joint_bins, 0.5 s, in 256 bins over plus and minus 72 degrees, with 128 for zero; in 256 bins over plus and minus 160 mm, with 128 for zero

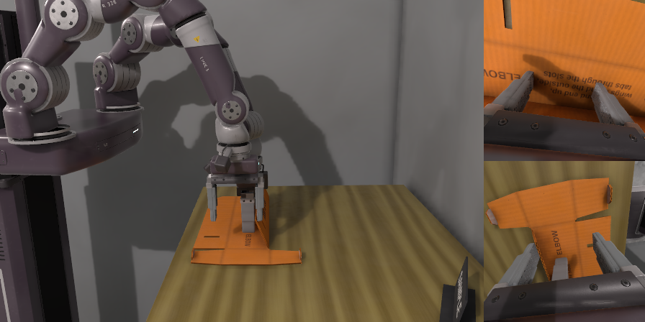R joints -7 36 24 96 0 24 -89, 449 -140 74, 1 0 -100, -99 -12 -1, 86. L joints -28 52 23 77 -1 28 35, 455 -16 15, 1 0 -100, -11 99 0, 93. Torso joints 710. Base. Camera 624 -1032 424, -17 95 -25, 99 17 -3

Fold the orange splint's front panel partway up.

128 118 137 144 128 111 128 229 128 128 128 128 128 128 128 255 128 128 128 128
